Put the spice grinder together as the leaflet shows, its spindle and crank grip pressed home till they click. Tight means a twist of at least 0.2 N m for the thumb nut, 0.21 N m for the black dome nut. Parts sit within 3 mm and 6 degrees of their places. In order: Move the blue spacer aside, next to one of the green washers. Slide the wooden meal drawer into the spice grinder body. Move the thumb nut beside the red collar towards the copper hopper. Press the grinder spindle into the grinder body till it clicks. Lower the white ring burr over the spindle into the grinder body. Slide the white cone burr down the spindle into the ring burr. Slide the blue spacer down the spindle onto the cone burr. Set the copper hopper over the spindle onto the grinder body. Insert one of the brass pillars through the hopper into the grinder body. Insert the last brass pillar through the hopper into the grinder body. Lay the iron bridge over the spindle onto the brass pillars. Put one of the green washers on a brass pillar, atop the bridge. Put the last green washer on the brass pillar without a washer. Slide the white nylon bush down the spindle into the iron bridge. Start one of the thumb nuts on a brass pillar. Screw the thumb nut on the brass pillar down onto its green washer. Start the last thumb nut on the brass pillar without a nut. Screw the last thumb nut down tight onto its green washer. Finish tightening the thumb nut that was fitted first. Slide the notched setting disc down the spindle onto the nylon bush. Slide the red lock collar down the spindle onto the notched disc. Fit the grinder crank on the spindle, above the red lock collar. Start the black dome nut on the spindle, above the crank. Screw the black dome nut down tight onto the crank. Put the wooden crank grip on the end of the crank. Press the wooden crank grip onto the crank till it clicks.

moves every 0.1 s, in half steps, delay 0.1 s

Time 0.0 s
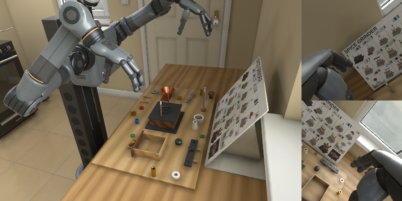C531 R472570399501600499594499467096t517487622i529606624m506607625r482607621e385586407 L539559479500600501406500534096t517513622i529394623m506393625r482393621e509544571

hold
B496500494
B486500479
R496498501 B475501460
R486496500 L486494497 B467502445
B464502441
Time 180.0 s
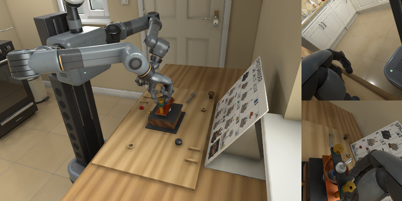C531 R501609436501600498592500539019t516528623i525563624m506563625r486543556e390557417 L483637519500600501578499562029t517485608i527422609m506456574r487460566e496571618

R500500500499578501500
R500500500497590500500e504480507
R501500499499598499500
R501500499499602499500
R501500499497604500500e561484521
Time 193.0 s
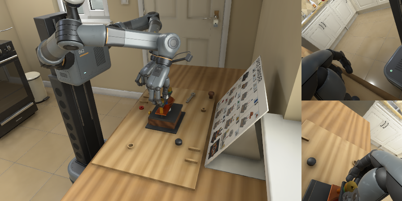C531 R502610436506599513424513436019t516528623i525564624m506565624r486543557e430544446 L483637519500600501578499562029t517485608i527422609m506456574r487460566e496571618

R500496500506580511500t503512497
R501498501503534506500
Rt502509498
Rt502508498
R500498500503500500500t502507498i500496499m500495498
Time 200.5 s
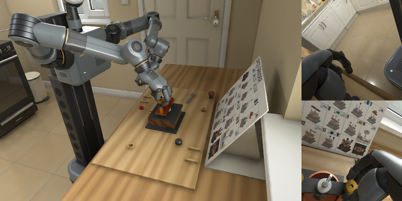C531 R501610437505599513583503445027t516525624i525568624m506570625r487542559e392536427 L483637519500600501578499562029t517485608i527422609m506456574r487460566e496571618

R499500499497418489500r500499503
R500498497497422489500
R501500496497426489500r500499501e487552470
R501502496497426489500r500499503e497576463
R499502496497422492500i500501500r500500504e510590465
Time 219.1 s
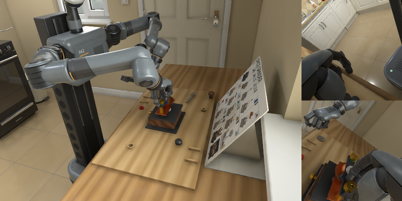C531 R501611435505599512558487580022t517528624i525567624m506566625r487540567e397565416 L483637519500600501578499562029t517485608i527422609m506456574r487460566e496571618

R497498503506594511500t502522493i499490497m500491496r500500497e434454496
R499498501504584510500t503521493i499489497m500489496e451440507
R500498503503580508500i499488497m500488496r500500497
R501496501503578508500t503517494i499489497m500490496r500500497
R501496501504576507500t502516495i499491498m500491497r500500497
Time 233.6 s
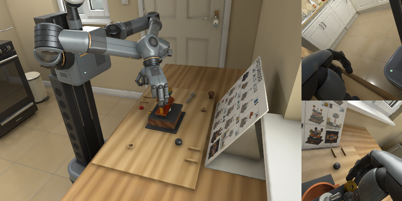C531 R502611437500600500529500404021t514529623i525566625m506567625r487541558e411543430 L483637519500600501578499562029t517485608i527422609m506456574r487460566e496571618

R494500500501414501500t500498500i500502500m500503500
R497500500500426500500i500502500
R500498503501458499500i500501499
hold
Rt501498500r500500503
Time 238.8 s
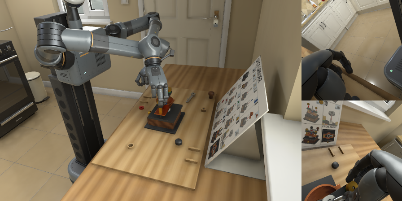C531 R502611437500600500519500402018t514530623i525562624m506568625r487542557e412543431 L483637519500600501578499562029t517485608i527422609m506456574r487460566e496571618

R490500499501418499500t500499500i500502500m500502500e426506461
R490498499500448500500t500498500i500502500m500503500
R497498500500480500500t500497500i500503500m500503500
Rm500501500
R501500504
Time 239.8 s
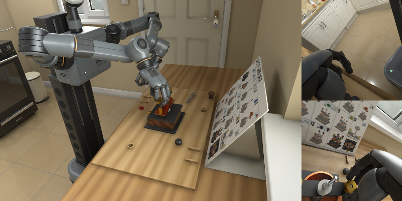C531 R500610437500600499561499420024t516527624i525568625m506569625r487540565e401544425 L483637519500600501578499562029t517485608i527422609m506456574r487460566e496571618

R499498499t501503499i500497499m500497499
Rt502516495i499492497m500492496r500500498
R499500501500502500500t503526490i499487495m500487494r500500497
R500500500500524500500
R500498500500548500500t503526490i499486496m500487495r500500497
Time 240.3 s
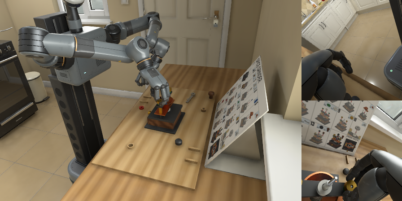C531 R500611437500600499560500420018t517531623i525565624m506565624r487540565e401544425 L483637519500600501578499562029t517485608i527422609m506456574r487460566e496571618

R501498499500562500500r500500497
R500498497500564500500i499487496r500500497e553492532
R499498499499544501500t508524491i499489497r500500497
R497498500499520501500t509523492i499491497m500487495r500500497
Rt509521493i499492498m500487495
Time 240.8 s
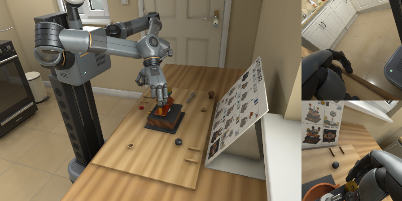C531 R501611437500600500517500401017t514531623i525563624m506567625r487540560e412542431 L484637520500600501578499562029t517485608i527422609m506456574r487460566e496571618

Rt505520494i499493498m500487495r500501498
Rt503517495i500494498m500489496
R494500500500494500500t501507498i500497499m500495498r500501500
R494500500500484500500t499500500i500500499m500501500r500499501
R493500499500460500500t500499500i500501500
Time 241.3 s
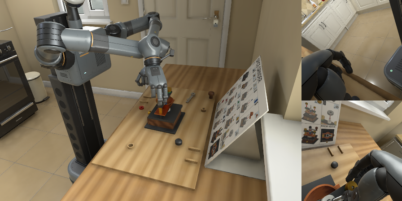C531 R501610437500600500519500402018t516531623i525563624m506567625r487541558e411543431 L484637519500600501578499562029t517485608i527422609m506456574r487460566e496571618

R493500499500434500500t500498500i500501500m500501500
R493500499501418501500t500498500i500502500m500502500e433508465
R494500500503416500500t499497500i500503500m500504500
R497500503501440499500i500503500m500502500
hold
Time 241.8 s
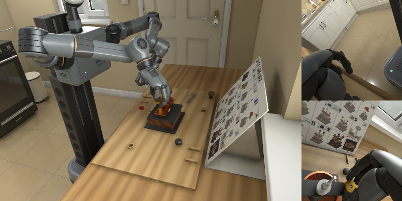C531 R500610436500600500571500430026t516526624i525568625m506571625r487540559e397545423 L483637519500600501578499562029t517485608i527422609m506456574r487460566e496571618

hold
R503500503500498500500
Rt501499500m500499500r500500503
Rt501503500i500499500m500497499r500500508
Rt501506500i500495500m500494499
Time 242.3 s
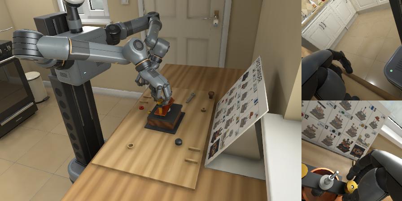C531 R500610437500600500575500434028t516525624i526569625m506570625r487540560e396545423 L483637519500600501578499562029t517485608i527422609m506456574r487460566e496571618

R499500499m500494500
Rt500504500i500495500m500498500
R497500500t500504499i500498500m500498499
Rt502517495i499493498m500492497r500500498
R499500499500502500500t503527489i499487495m500487494r500500497
R499500499500532500500t503526489i499486495m500486494
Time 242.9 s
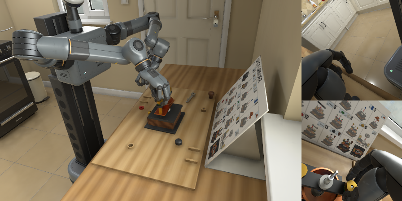C531 R500610437500600500576500434018t517531623i525565625m506567625r487540565e396545423 L483637519500600501578499562029t517485608i527422609m506456574r487460566e496571618

R500500497500570500500t502526490m500486494r500500497e552484527
R501498496500590500500i499486496m500485494r500500497
R499498496497592500500t505526490i499487496r500500497
R499498499497564500500t508525491r500500497
Rt510524492i499489497m500486495
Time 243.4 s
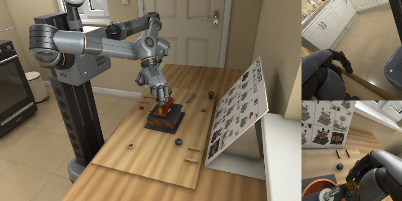C531 R501611437500600500527500404017t512532623i525564624m506567624r487540561e409543429 L483637520500600501578499562029t517485608i527422609m506456574r487460566e496571618

R496498499t510523492i499490497m500487495r500501497
Rt510522493m500488496
Rt508518494i499492497m500490496
R497500500500496500500t503508498i500496499m500496499r500500501
R497500500500486500500t499500500i500501500m500501500r500499502e489494497
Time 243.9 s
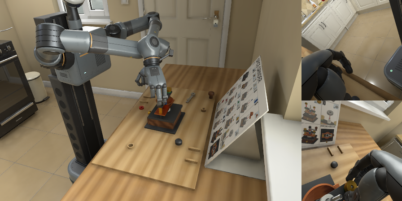C531 R501611437500600500517500401018t514530623i525564624m506566624r487541557e412543430 L483637519500600501578499562029t517485608i527422609m506456574r487460566e496571618

R496500499501452501500t499499500m500501500
R496500499501416501500t499499500i500502500m500502500
R496498499500428500500t499499500i500502500m500503500
R499498501500466500500t500497500i500503500m500504500
Ri500503500m500502500 L501500501
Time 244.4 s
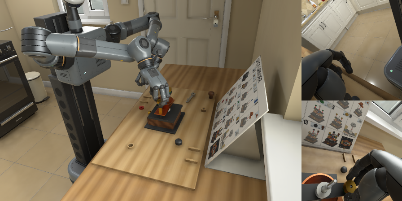C531 R500610436500600499559500419024t513528623i525568625m506569625r487540559e401544425 L483637519500600501578499562029t517485608i527422609m506456574r487460566e496571618

Rm500499500
Rt501498500r500500503
Rt502498500m500499500r500500505
R497500497t503499500i500499500r500500505
Rr500500504
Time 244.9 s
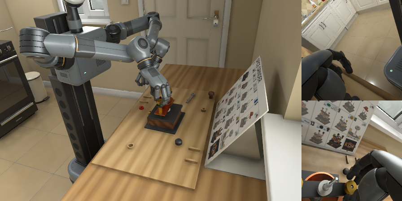C531 R500610437499600500560500420029t514524624i526570625m506569625r487540563e401544425 L483637519500600501578499562029t517485608i527422609m506456574r487460566e496571618

R499500499t502500500 L500500500
hold
Rr500500501
hold
Rt500505500i500495500m500496500
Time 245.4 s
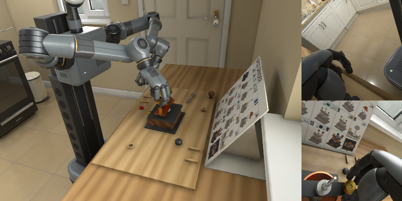C531 R500610436499600500560500420028t517524624i526569625m506569625r487540566e401545425 L483637519500600501578499562029t517485608i527422609m506456574r487460566e496571618

Rm500495500
Rt500505500i499494500m500495500
Rt500501500i500500499m500495500
Rt501510497i499493498m500496498r500500499
Rt502523492i499487496m500491495r500500497 L500500500
R499500501500510500500t503525491i499486496m500490495e507492507
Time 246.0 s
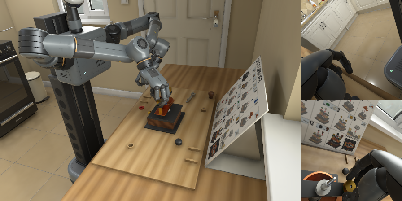C531 R500610436499600500560500420019t516529623i525566625m506564624r487540565e401545425 L483637519500600501578499562029t517485608i527422609m506456574r487460566e496571618

R500500500499534499500t503521493m500491496r500500497e527488515
R501500499499556499500t503520494r500500497
R501500499500566500500t504519494m500492497r500500497
R500498497500556500500t505521493m500491497r500500497
R499498499499530501500t506523492m500489496r500500497
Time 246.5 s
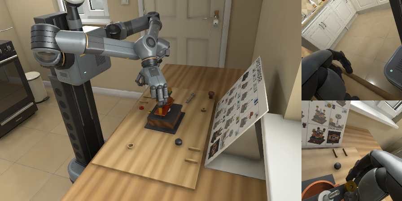C531 R501611436500600500520500402017t514530623i525563624m506565624r487540561e411543430 L484637520500600501578499562029t517485608i527422609m506456574r487460566e496571618

R496498499499510501500t507525491m500488495
Rt508525491i499489496m500487495r500501498
Rm500488495
R496498499500498500500t505515496i499493498m500493497
R496500499500492500500t501503500i500499500m500499500r500499501
R496500499500478500500t500499500i500501500m500501500e480496492
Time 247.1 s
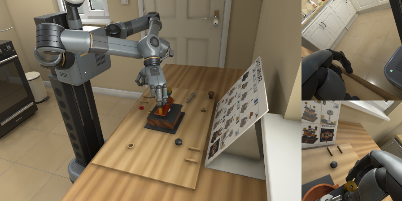C531 R501611436500600500518500402018t513529623i525563624m506565624r487541558e411543430 L483637519500600501578499562029t517485608i527422609m506456574r487460566e496571618

R494500500500456500500t500499500i500501500m500501500
R494500500500450500500t500499500i500502500m500502500
R497500500501470499500t500498500i500502500m500503500
Rt500497500i500502500
R503500503500496500500
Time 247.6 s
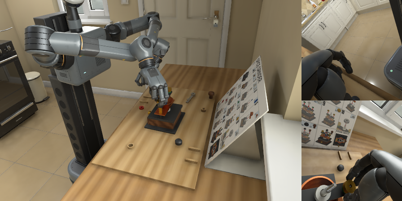C531 R500610436500600499544499410024t513527623i525567625m506567624r487540559e405544427 L483637519500600501578499562029t517485608i527422609m506456574r487460566e496571618

L500500503
Rt502499500i500501500r500500504
Rm500501500r500500505
Rt503503500i500498500m500499500r500501507
Rt502506500i500495500m500495500
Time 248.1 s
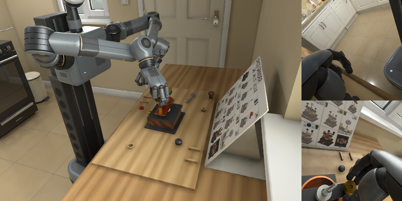C531 R500610436500600499546499411028t515524623i525569625m506569624r487540563e405544427 L483637519500600501578499562029t517485608i527422609m506456574r487460566e496571618

Ri500495500r500500503
R497500500t501504500i500495500m500495500r500500501 L501500499
Rt501503499i500497499m500499499
Rt502516495i499491497m500493497r500500498
R500500500500504500500t503527490i499485495m500488495r500500497
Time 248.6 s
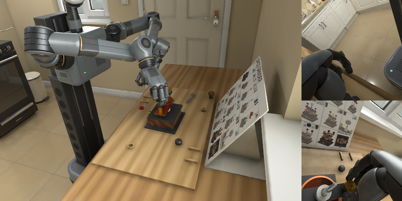C531 R500611436500600499546499411020t517528623i525565625m506565624r487540567e404544426 L483637519500600501578499562029t517485608i527422609m506456574r487460566e496571618

R500500500500530500500t502524492i499486496m500489496r500500497e524492515
R501498499500560500500t502519494i499489497m500492497r500500497
R500500500500552500500t503520493i499488496r500500497
R499500499t506522493m500490496r500500497
Rt507522492m500488495r500500497
